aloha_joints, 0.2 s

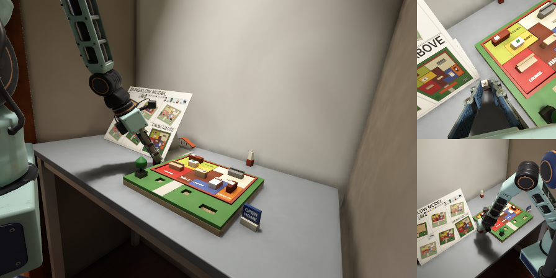R joints -61 28 -15 132 -87 19 -41, 416 245 43, 53 -5 -85, -10 -99 0, 21. Torso joints 337. Base. Camera 109 -352 283, 66 71 -24, 74 -66 10
[-1.065, 0.495, -0.260, 2.302, -1.518, 0.331, -0.722, 0.15, 0.337, 0.000, 0.000, 0.000]

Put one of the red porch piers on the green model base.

[-1.028, 0.409, -0.222, 2.303, -1.324, 0.380, -0.930, 0.00, 0.337, 0.000, 0.000, 0.000]
